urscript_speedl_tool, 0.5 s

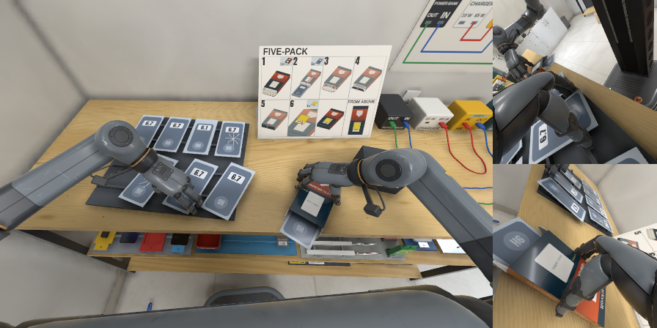R 206 508 286, 4 100 6, -84 0 54, 96, tips 17 -14 122, 29 102 125, 6 100 125, -17 99 121. L -189 504 257, 1 100 4, -92 -1 39, 95, tips 17 10 123, 29 -102 124, 6 -102 125, -13 -40 67. Base. Head -4 53. Camera 534, 0 79 61, 100 0 0

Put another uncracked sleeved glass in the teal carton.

speedl(in_tool([0.000, 0.000, 0.000, 0.00, 0.00, 0.00]), a=5) # right
rq_move(34) # right
set_thumb([0.000, 0.000, 0.000]) # right
set_index([0.000, 0.000, 0.000]) # right
set_middle([0.000, 0.000, 0.000]) # right
set_ring([0.000, 0.000, 0.000]) # right
speedl(in_tool([-0.001, 0.000, -0.023, 0.00, 0.00, 0.00]), a=5) # left
rq_move(9) # left
set_thumb([-0.002, -0.002, 0.001]) # left
set_index([0.000, 0.000, 0.000]) # left
set_middle([0.000, 0.000, 0.000]) # left
set_ring([0.000, 0.000, 0.000]) # left
set_base([0.000, 0.000, 0.000])
set_head([0.00, 0.00])
